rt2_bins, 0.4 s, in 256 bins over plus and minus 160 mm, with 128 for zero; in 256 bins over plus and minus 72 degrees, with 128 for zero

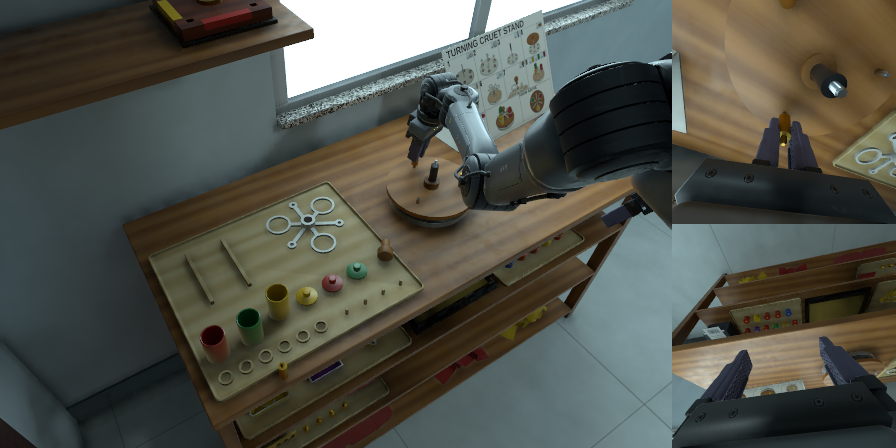R 287 -158 144, 40 14 -91, -34 94 0, 94. L 628 198 97, 14 10 -98, -58 82 0, 17. Base. Camera -324 625 923, 67 -15 -73, -22 -98 0

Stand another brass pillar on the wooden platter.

0 128 128 128 128 128 128 0 128 128 119 128 128 128 255 128 128 128
